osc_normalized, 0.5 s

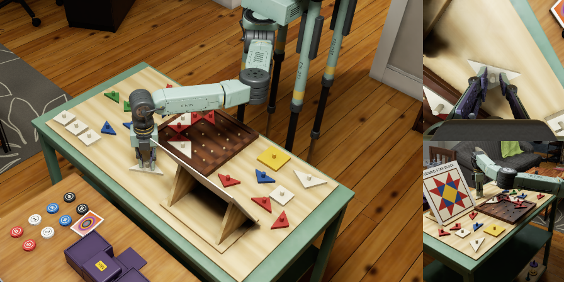R 839 48 863, 0 0 -100, 75 -67 0, 24. Base. Camera 1541 945 2038, -54 -48 -69, -68 73 3

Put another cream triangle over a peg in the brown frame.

[0.001, -0.003, -0.004, 0.000, 0.000, 0.000, 0.88, 0.000, 0.000, 0.000]
